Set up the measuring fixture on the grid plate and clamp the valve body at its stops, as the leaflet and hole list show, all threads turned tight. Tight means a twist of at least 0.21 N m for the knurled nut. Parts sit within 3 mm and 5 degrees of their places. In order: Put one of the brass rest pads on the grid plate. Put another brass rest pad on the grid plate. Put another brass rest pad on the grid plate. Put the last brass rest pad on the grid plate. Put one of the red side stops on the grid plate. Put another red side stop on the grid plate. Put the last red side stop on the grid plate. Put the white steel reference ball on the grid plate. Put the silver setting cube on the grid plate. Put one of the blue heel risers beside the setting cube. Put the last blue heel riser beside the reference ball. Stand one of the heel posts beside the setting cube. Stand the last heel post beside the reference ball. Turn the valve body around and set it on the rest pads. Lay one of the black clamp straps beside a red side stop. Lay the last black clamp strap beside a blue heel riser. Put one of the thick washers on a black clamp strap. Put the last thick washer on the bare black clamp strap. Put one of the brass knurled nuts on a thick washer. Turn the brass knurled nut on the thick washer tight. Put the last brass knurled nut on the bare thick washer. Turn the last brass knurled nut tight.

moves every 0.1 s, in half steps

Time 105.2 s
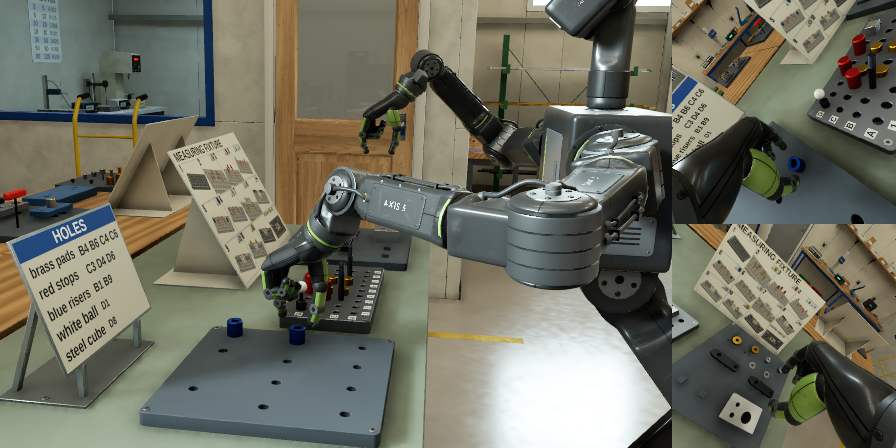C512 R526541648500600500400500507028t515517624i515576625m506544575r490540566l479539560e606539665 L487584485500600499583500445026t515482625i515425626m506457574r490459566l478461559e555536413

hold
L501508498t500494500i500505500
L501520498500502500500
L503526499t500495500i500506500
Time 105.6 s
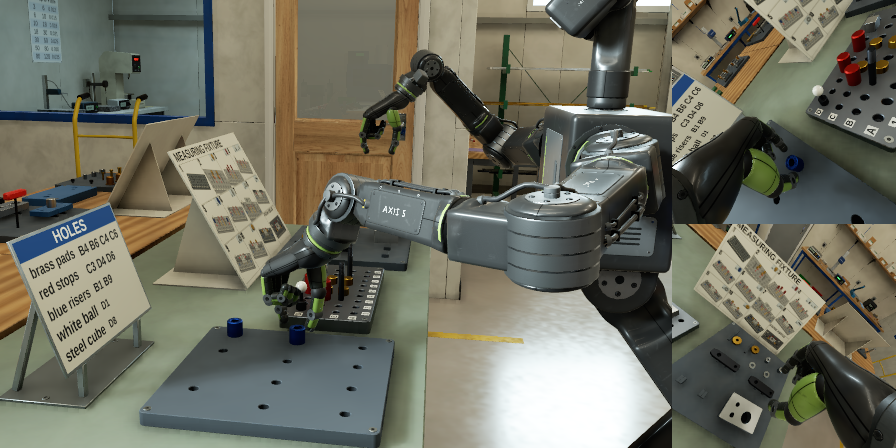C512 R526541648500600500400500507028t515517624i515576625m506544575r490540566l479539560e606539665 L486587485500600499583500444019t515477625i516429626m506457574r490459566l478461559e555536413

L503524499t500495500i500506500
L502516501t500495500i500506500
L501510498t500495500i500506500
L503504499t500495500i500506500
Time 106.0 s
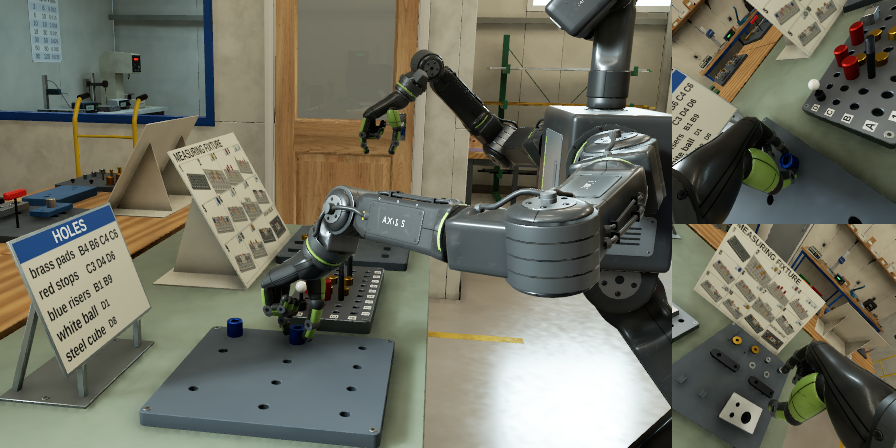C512 R526541648500600500400500507028t515517624i515576625m506544575r490540566l479539560e606539665 L486591485500600499583500444011t516472625i516435626m506457574r490459566l478461559e555538413

Lt500499499i500503499
Lt500493498i501508497m500500499r500500499l501500499
Lt501486496i502514495m500500497r500500497l501500497
Lt501482494i502517494
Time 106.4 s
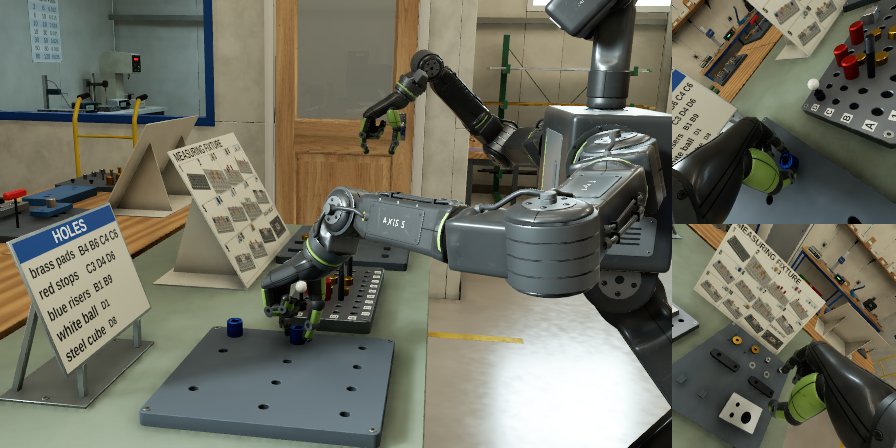C512 R526541648500600500400500507028t515517624i515576625m506544575r490540566l479539560e606539665 L487591485500600499583500444009t515471624i515437625m506456572r490459564l479461557e555538413

Lm500500497r500500497l501500497
Lm500500497r500500497
Lt502484495m500500497l501499498
Lm500500497r500500497l500500498
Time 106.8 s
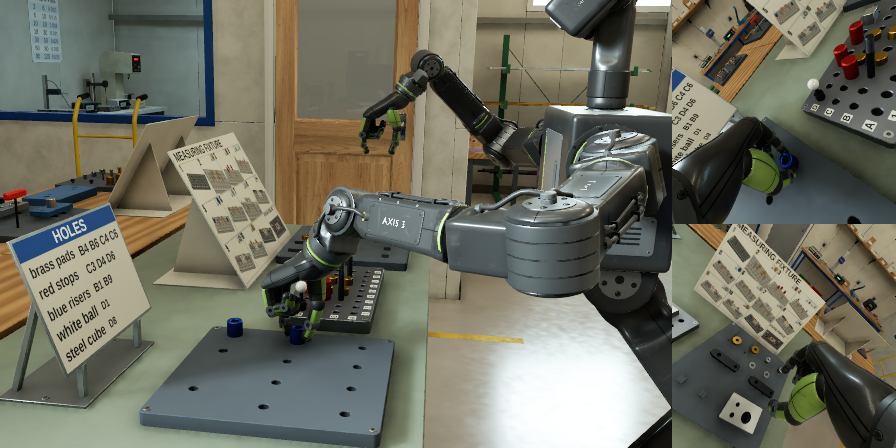C512 R526541648500600500400500507028t515517624i515576625m506544575r490540566l479539560e606539665 L487591485500600499583500444009t515470624i515437625m506456569r490459561l479461555e555538413

L501492498
L501486498t501484495m500500497r500499497l500500498
L501478498
L503474499m500500497r500499498
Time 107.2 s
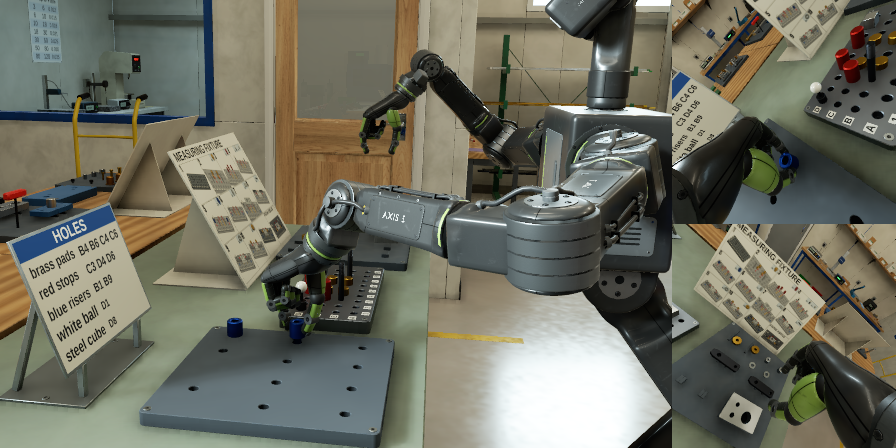C512 R526541648500600500400500507028t515517624i515576625m506544575r490540566l479539560e606539665 L486588485500600499583500444009t515471624i515437625m507456565r490459558l479460552e555537413

L504462502r500499498l500499499e498482499
L503448508
L508436526m500499498r500499499l500499499
L513430548
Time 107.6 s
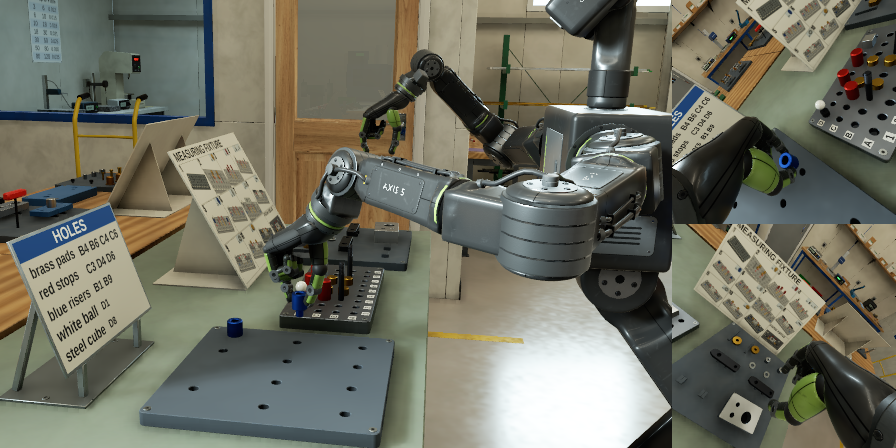C512 R526541647500600500400500507028t515517624i515576625m506544575r490540566l479539560e606539665 L487576489500600499583500444009t515471624i515437625m507456563r490458556l478459551e553533414

L520438566
L524452582500502500500
L526468591
L527476594e442484559
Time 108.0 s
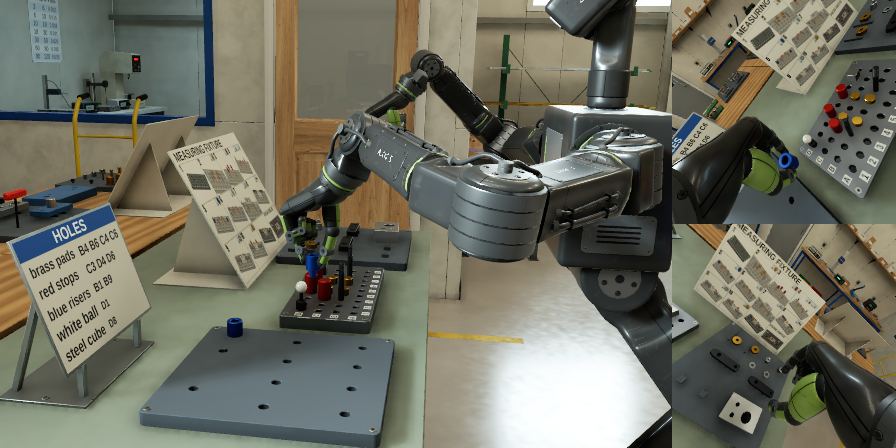C512 R526541648500600500400500507028t515517624i515576625m506544575r490540566l479539560e606539665 L492567508500600499582500443009t515470624i515437625m507455562r490458556l478459551e543531422

L527484594500502500500
L527488594
L527488594
L529488595
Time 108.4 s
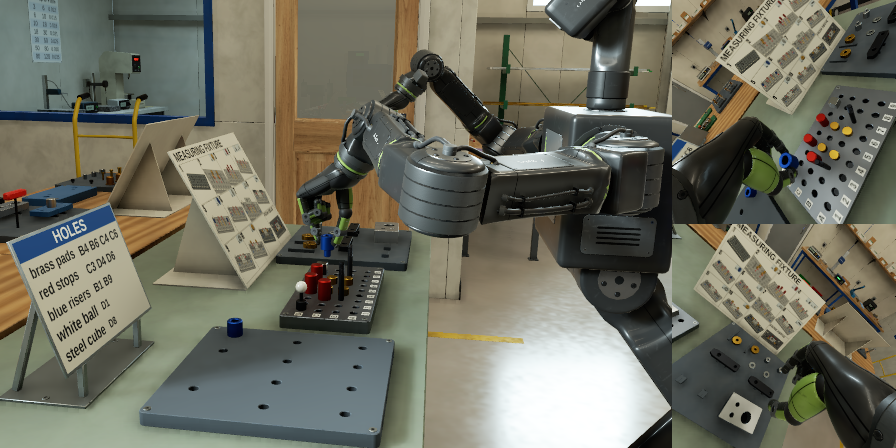C512 R526541648500600500400500507028t515517624i515576625m506544575r490540566l479539560e606540665 L497565529500600499582500443009t515470624i515437625m507455562r490458556l478459551e531529437

L527488594
L527488594500502500500e464486589
L527490594e470484590
L529492595e475486597
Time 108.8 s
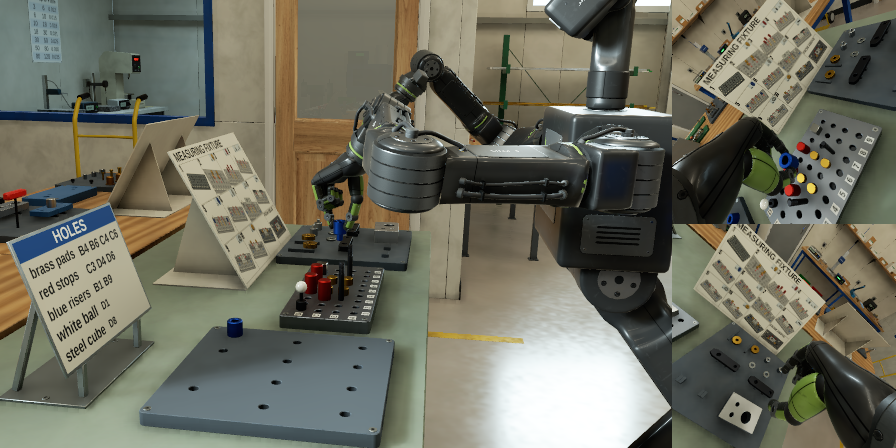C512 R526541648500600500400500507028t515517624i515576625m506544575r490540566l479539560e606540665 L503563550500600499581499442009t515470624i515437625m507455562r490458556l478459551e523526457

L528500592e482496597
L527512589502502501500e489504592
L526534582e495512583
L524552573
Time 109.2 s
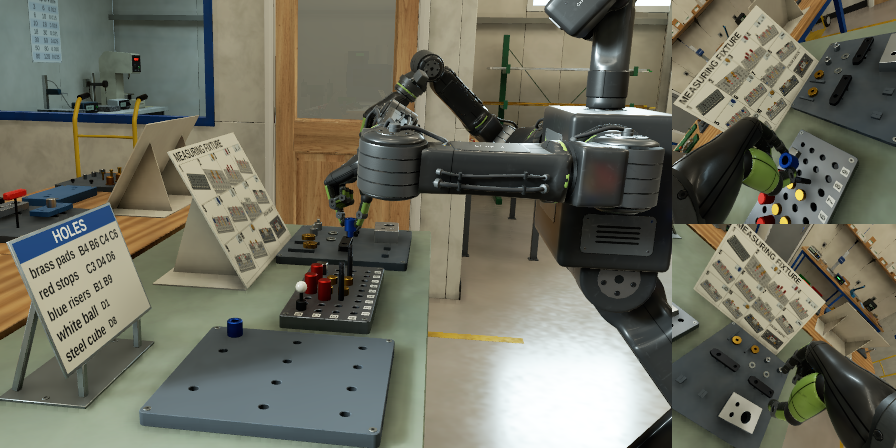C512 R526541648500600500400500507028t515517624i515576625m506544575r490540566l479539560e606539665 L508568569500600499581499441009t515470624i515437625m507455562r490458556l478459551e520526476

L516564551
L510568531
L507562514
L504546502
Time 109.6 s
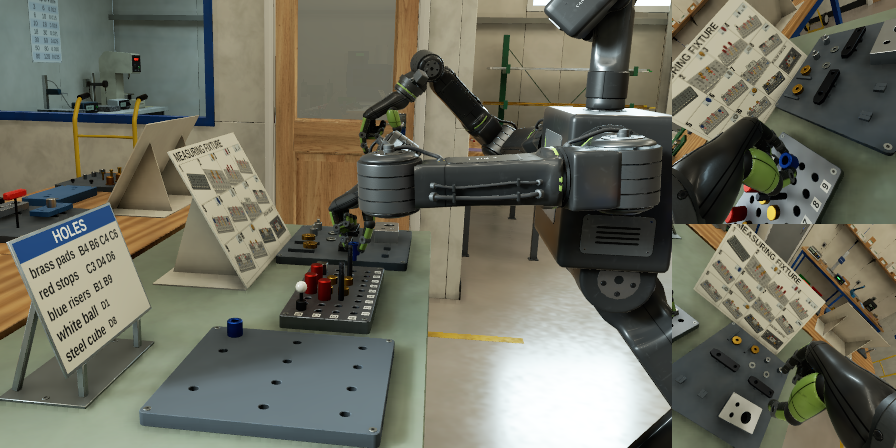C512 R526541648500600500400500507028t515517624i515576625m506544575r490540566l479539560e605540665 L509582576500600499581499441009t515470624i515437625m507455562r490458556l478459551e520534484

L503524499
L501508498
L503500499
hold
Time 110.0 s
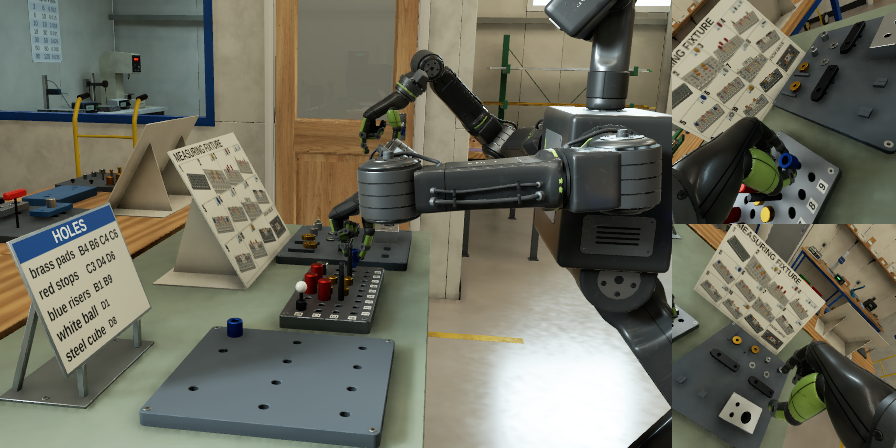C512 R526541648500600500400500507028t515517624i515576625m506544575r490540566l479539560e605540665 L509585576500600499581500441009t515470624i515437625m507455562r490458556l478459551e521537485

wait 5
L501500498
L499504497
L501506498
L502506496
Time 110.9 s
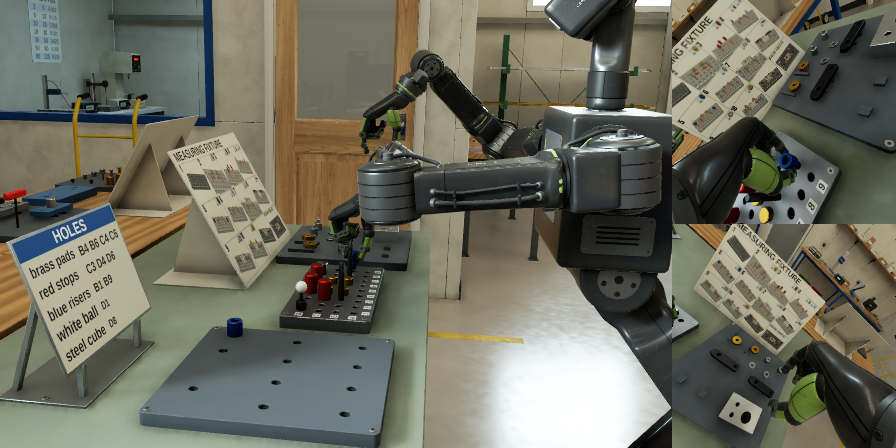C512 R526541648500600500400500507028t515517624i515576625m506544575r490540566l479539560e605540665 L509586576500600499581500441009t515470624i515437625m507455562r490458556l478459551e521537484

L502508496
L501508498
L501508498500498500500
L503508499
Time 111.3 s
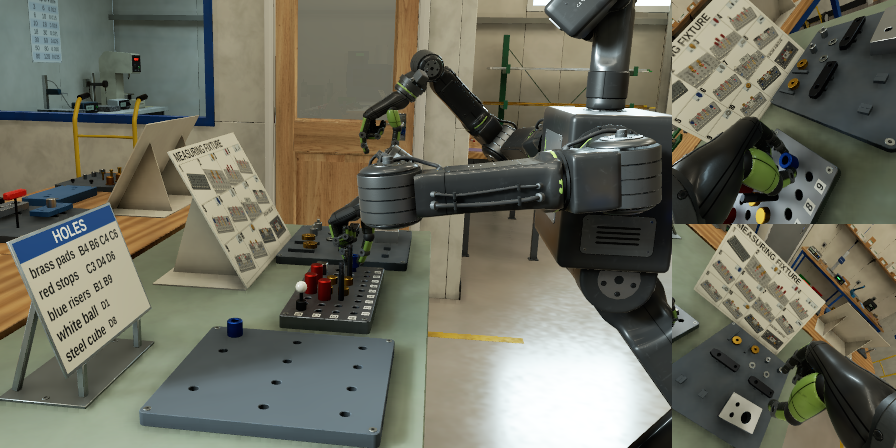C512 R526541648500600500400500507028t515517624i515576625m506544575r490540566l479539560e605540665 L509588576500600499581500441009t515471624i515437625m507455562r490458556l478459551e521539485

L501510498
L502510496
L502506496
hold
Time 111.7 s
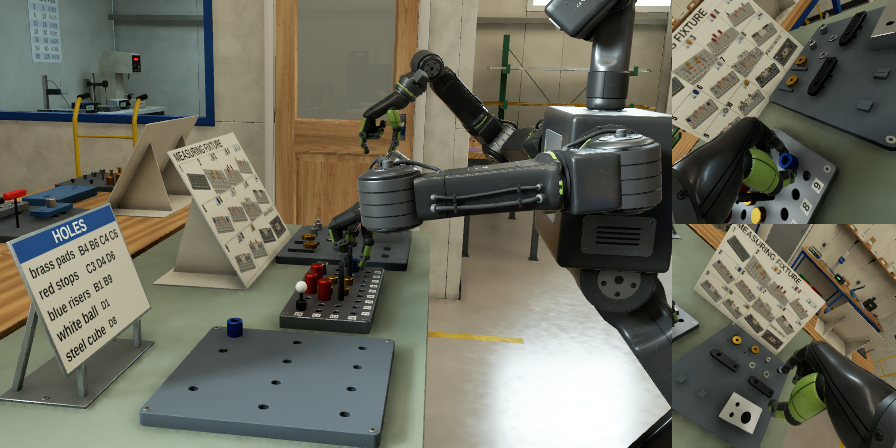C512 R526541648500600500400500507028t515517624i515576625m506544575r490540566l479539560e605540665 L509590576500600499581500442009t515471624i515437625m507455562r490458556l478459551e521540485

hold
L501498498t500492498i501509498
L501496498t501500500i500501500
L501494498t500502500i500498500
L501490498t500504500i500496500
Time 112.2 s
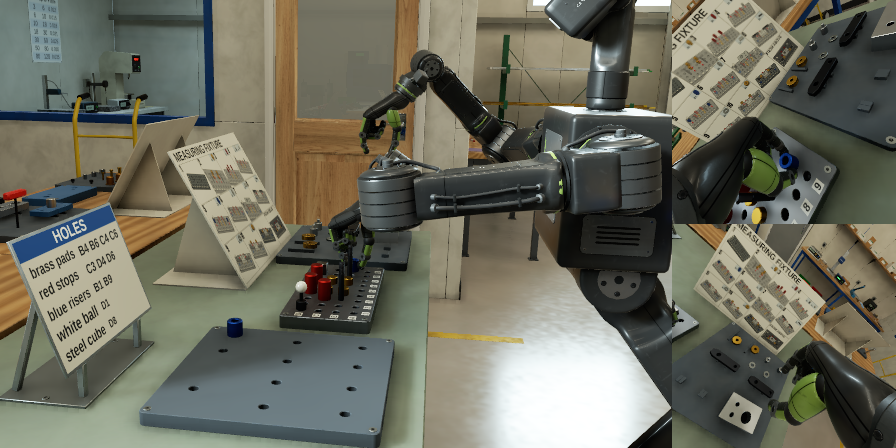C512 R526541648500600500400500507028t515517624i515576625m506544575r490540566l479539560e605540665 L509590576500600499581500442012t515473624i515436625m507455562r490458556l478459551e521540485

L503478499t500509500i500489500m500500502r500501502l500501502e498482504
L503466497t500509500m500501507r500501504l500501505
L501450494502504501500t500505500m500501509l500501504
L495436487500510500500m500501507r500501506
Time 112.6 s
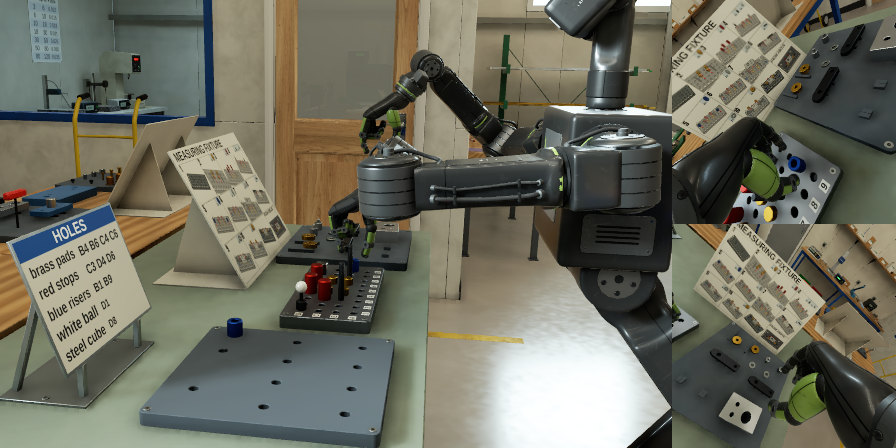C512 R526541648500600500400500507028t515517624i515576625m506544575r490540566l479539560e606539665 L509581575500600500580500440025t515481624i515425626m507456570r490459560l478460555e520536484

L482426467500514500500m500500505l500500502
L471430447500518500500r500501505
L463450428500520500500r500500502
L455472416500520500500r500500501l501500502e506490415
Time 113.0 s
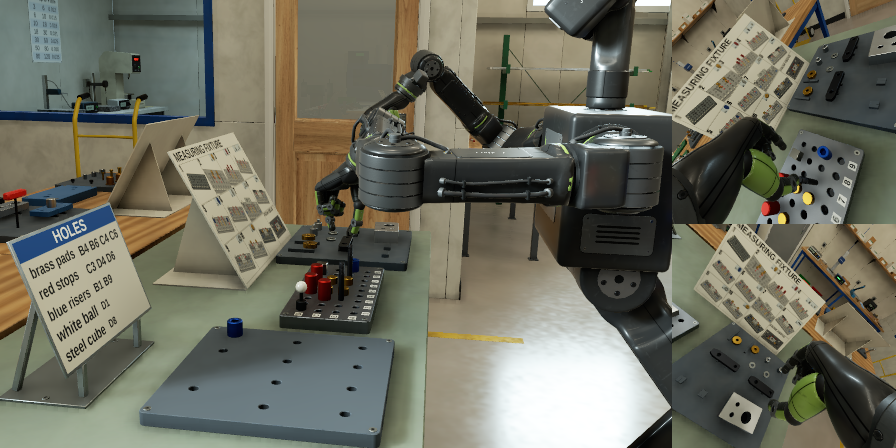C512 R526541648500600500400500507028t515517624i515576625m506544575r490540566l479539560e606539665 L502569563499600499571500430025t515481624i515425626m507456574r490460565l478460557e520529472

L451492411501520498500e512500411
L451502411501520498500
L453510410500518500500l500500501
L452512412500518500500
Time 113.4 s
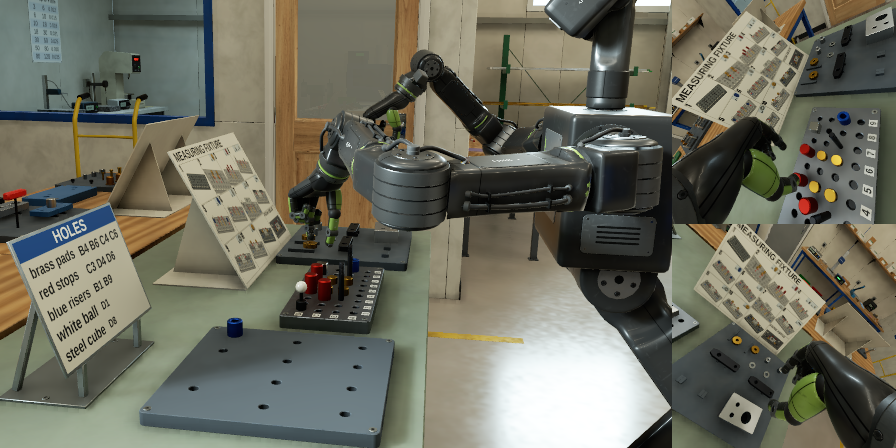C512 R526541648500600500400500507028t515517624i515576625m506544575r490540566l479539560e606539665 L493570547500600500562500421025t515481624i515425626m507456574r490460566l479460559e524531453

L451514411500520500500m500500501l500501501
L452514412500520500500
L451514409500520500500
L452514412500520500500e519506463
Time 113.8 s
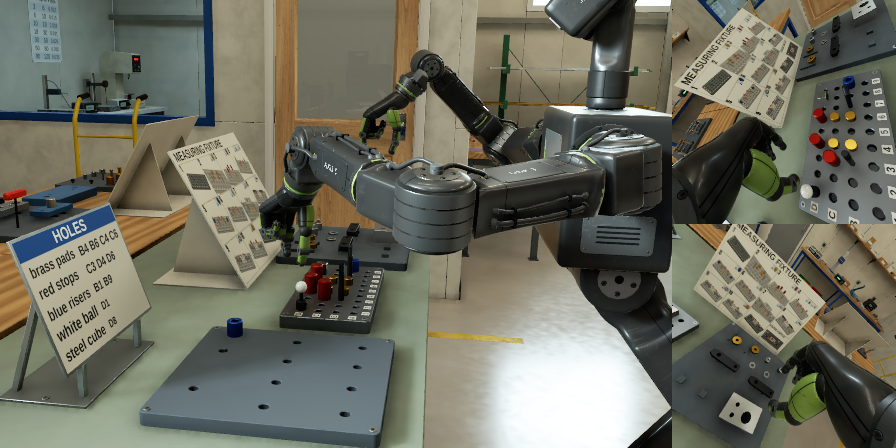C512 R526541648500600500400500507028t515517624i515576625m506544575r490540566l479539560e606539665 L481573525500600500548500412025t515481624i515425626m507456574r490460566l479461560e530535441

L451512411500520500500
L451512411500520500500
L452514412499520502500
L452518412499520502500
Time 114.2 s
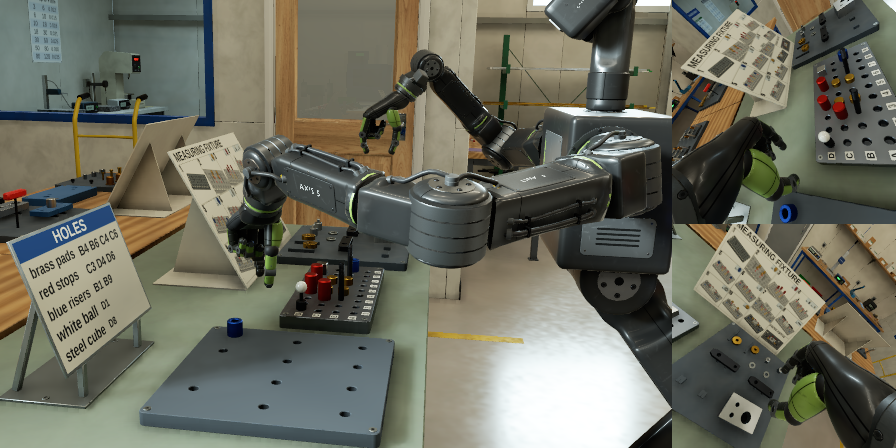C512 R526541648500600500400500507028t515517624i515576625m506544575r490540566l479539560e605540665 L471577506500600499535499406025t515481624i515425626m507456574r490460566l479461560e533537435

L456520418500516500500
L462524430500512500500
L473526448
L483524466
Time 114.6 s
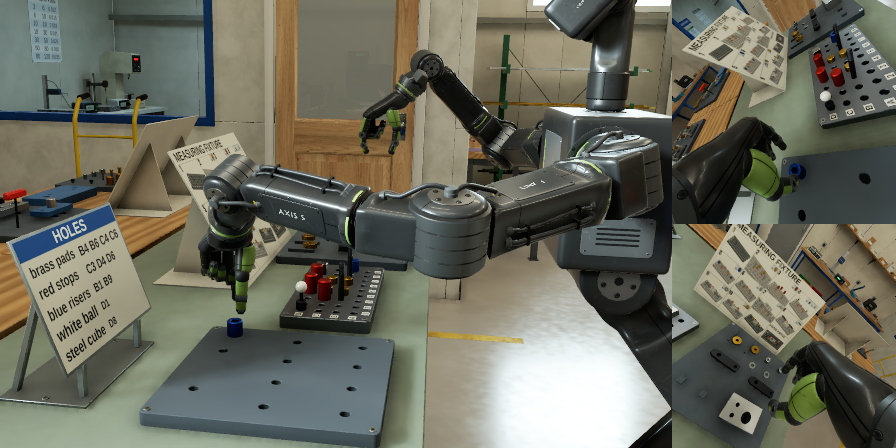C512 R526541648500600500400500507028t515517624i515576625m506544575r490540566l479539560e605540665 L463582493501600500528500404025t515481624i515425626m507456574r490460566l479461560e533540436

L492514483
L499506493
hold
hold
hold
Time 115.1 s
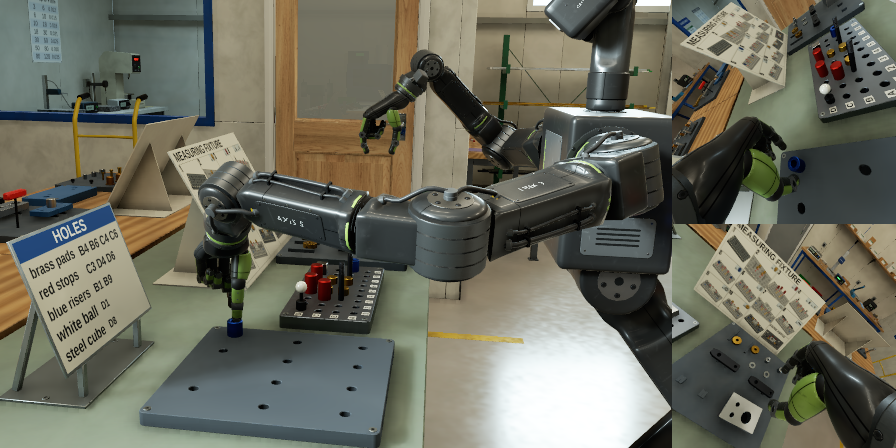C512 R526541648500600500400500507028t515517624i515576625m506544575r490540566l479539560e605540665 L462584492500600500528500404025t515481624i515425626m507456574r490460566l479461560e533541436

L501508498t500496500i500505500e499496502
L501520498
L501526498t500496500i500505500
L503526499t500497500i500506500
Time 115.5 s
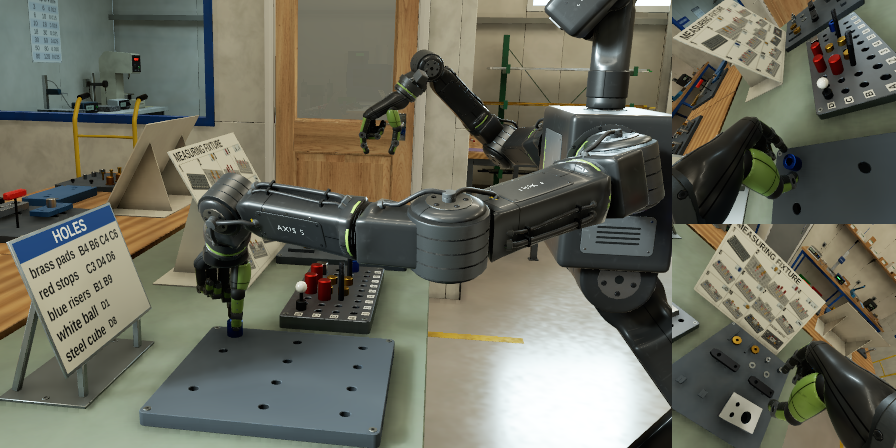C512 R526541648500600500400500507028t515517624i515576625m506544575r490540566l479539560e606539665 L462588491500600499528499404019t515477624i515429626m507456574r490460566l479461560e533541436

L503516499t500497500i500506500
L503510499t500497500i500506500
Lt499497500i500506500
Lt500497500i501506500
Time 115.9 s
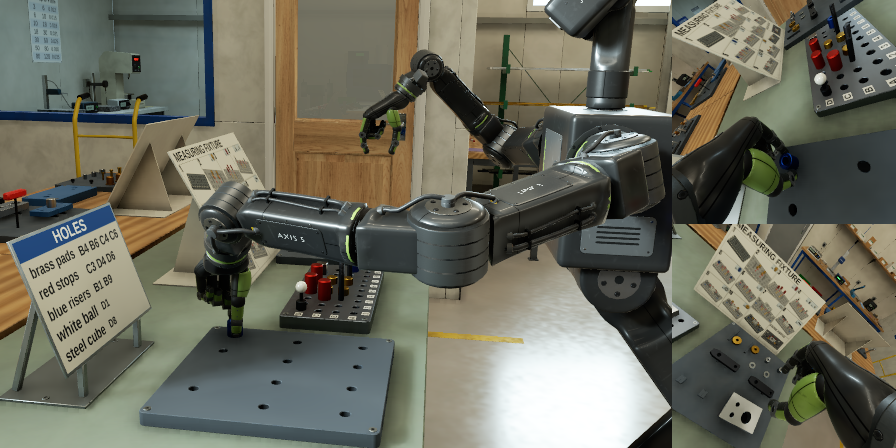C512 R526541648500600500400500507028t515517624i515576625m506544575r490540566l479539560e606539665 L462591492500600500528500404012t515474624i515436626m507456574r490460566l479461560e534543436

Lt500496500i500501499
Lt500499500i500504499
Lt500493498i501510497m500500499r500500499l500500499
Lt501487496i503516495m500500497r500500497l501500497
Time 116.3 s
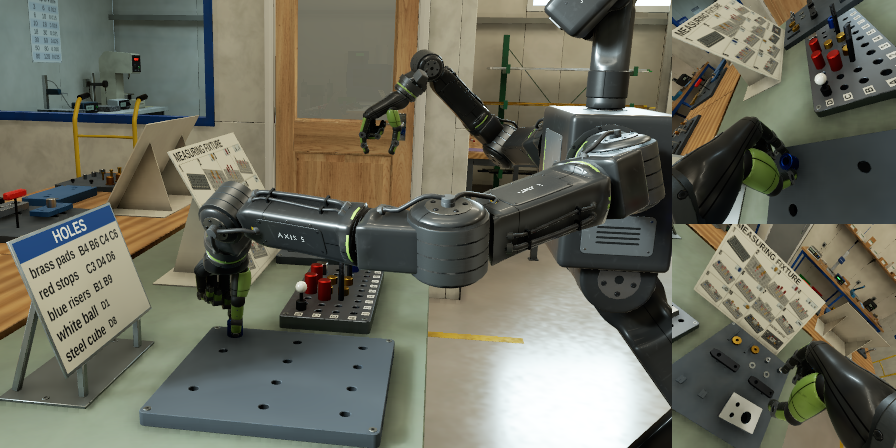C512 R526541648500600500400500507028t515517624i515576625m506544575r490540566l479539560e606539665 L462591492500600500528500404011t515473624i515438626m507456574r490460565l479461559e533543436

Lt501483495i503519493
Li503518494m500500497r500500497l501499497
Lm500500497r500500497l501499497
L501492498t502484496m500500497
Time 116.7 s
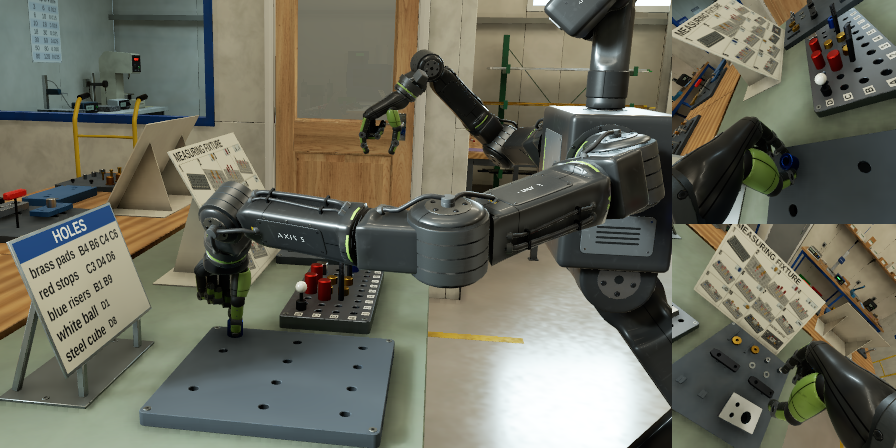C512 R526541648500600500400500507028t515517624i515576625m506544575r490540566l479539560e606539665 L462591492500600500528500404010t515472624i516439625m507456570r491460561l479460555e534543436

L501486498m500500497r500500497l500500498
L503480497
L505474498m500500497r499499497l500500498
L515468505
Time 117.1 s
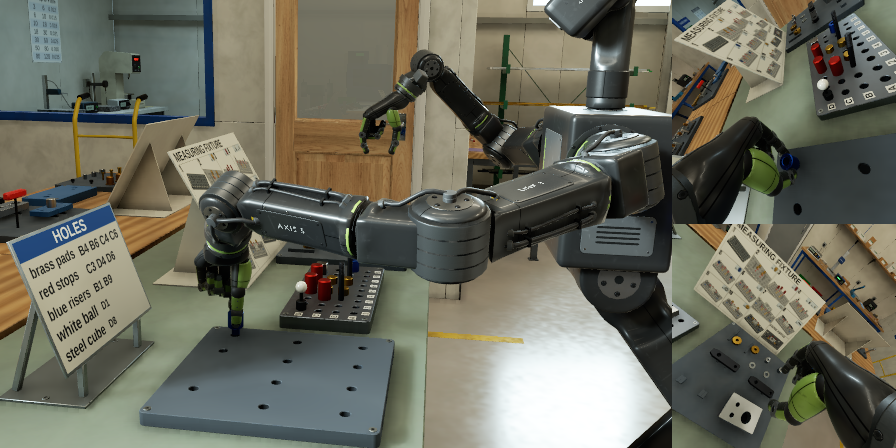C512 R526541648500600500400500507028t515517624i515576625m506544575r490540566l479539560e606539665 L463586492500600500528500404010t515473624i516439626m507456567r490459558l479460553e533541436

L528462515t502483495m500500497l500499498
L545462527
L558466536500498500500m500499497r500499499l500499499
L568472540
